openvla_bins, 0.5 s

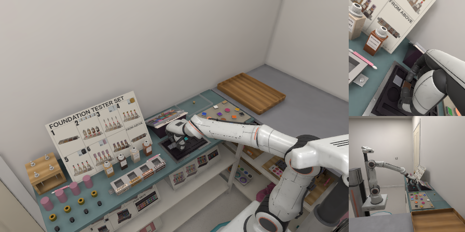R 6 148 1222, 2 67 74, -59 -59 55, 9, tips 25 45 155, 25 86 157, 9 64 89, -15 61 80, -31 59 72. Base. Camera 930, 0 -75 -66

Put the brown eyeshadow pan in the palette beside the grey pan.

128 129 131 112 126 130 0 128 128 128 128 128 128 128 128 128 128 128 128 128 128 128 128 128 128
